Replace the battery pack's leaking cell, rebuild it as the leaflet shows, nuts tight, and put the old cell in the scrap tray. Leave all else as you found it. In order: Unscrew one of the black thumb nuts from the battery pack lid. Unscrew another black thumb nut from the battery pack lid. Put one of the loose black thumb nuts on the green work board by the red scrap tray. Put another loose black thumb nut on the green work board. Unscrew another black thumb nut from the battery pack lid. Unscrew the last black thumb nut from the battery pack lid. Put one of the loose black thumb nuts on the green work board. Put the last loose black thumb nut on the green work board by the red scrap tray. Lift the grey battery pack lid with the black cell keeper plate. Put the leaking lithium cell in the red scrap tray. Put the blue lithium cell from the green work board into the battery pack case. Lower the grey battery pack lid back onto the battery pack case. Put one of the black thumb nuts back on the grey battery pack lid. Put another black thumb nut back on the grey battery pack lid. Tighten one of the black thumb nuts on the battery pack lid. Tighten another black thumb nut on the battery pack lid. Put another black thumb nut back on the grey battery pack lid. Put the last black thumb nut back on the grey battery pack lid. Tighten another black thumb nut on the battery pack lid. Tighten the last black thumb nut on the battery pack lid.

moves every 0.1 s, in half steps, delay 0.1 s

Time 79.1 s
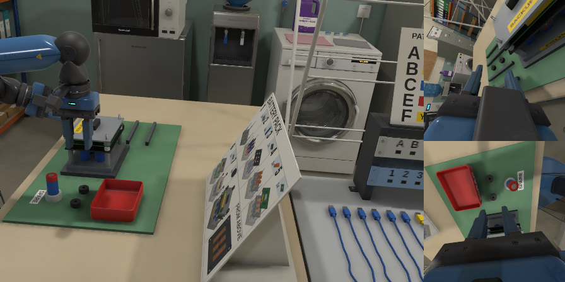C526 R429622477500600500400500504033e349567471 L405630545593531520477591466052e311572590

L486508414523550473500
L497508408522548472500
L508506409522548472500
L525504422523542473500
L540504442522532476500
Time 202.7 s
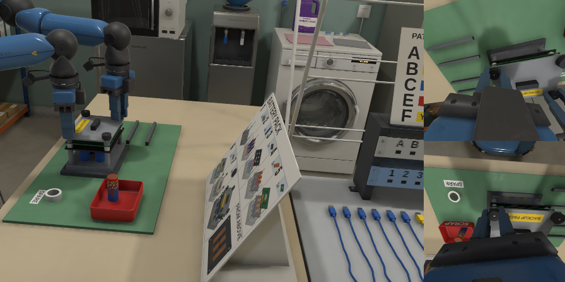C526 R415627502500600501489499599022e340570476 L441627535500600500449500414022e366560561

R500500500500602500500 L500500500500602500500
R500500500500602500500 L499498498500602500500
R500500500500600500500 L499498498500600500500
R500500500500602500500 L499498498500602500500
R500500500500602500500 L499498498500602500500
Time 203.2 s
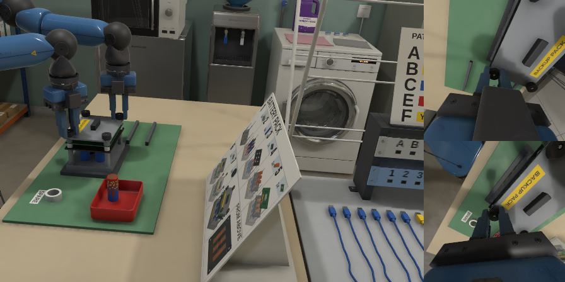C526 R415627502501600500581499558022e339570476 L441627535500600500400500502022e366560561

R500500500501602502500 L499498498500602500500
R500500500501602502500 L499498498500602500500
R500500500500602500500 L497498499500602500500
R500500500500596500500 L497500499500596500500
R500500500500562500500 L497500499500562500500
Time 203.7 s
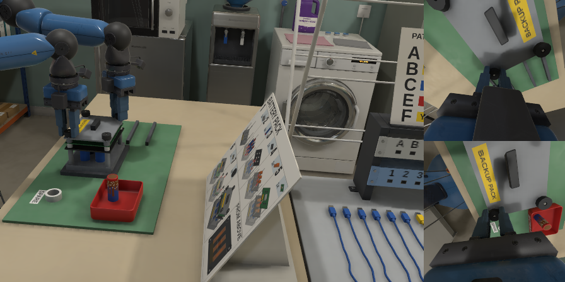C526 R415627502500600500595500470022e339570476 L441627535500600500442500581022e366560561

hold
R500500500500508500500
hold
hold
R500500500502504499518 L498500501500504500518
hold
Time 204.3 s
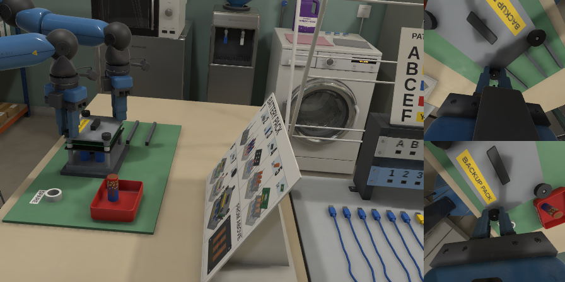C526 R415627502500600499592500462023e340570476 L441627535500600500450500586022e366560561

hold
hold
L500498500
hold
R499496498500502500530 L500496500500500500530
